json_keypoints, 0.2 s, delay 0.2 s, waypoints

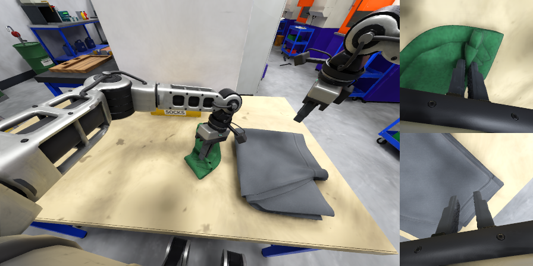R 496 -217 181, 18 2 -98, 85 -50 15, 23. L 398 60 31, -33 27 -91, -69 58 42, 7. Base. Head 11 45. Camera 120 16 424, 70 14 -70, 20 -98 0
{"right": {"points": [474.9, -219.4, 299.3, 478.0, -206.6, 178.1, 514.6, -228.0, 184.4]}, "left": {"points": [437.0, 26.9, 139.7, 388.7, 67.3, 36.7, 407.1, 51.8, 25.4]}, "base": [0.0, 0.0, 0.000], "head": [0.201, 0.781]}

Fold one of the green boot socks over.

{"right": {"points": [474.9, -218.9, 299.1, 477.9, -206.1, 177.9, 514.6, -227.5, 184.1]}, "left": {"points": [437.0, 26.9, 141.7, 383.4, 71.6, 41.9, 412.3, 47.4, 24.2]}, "base": [-0.3, 0.0, 0.000], "head": [0.211, 0.780]}
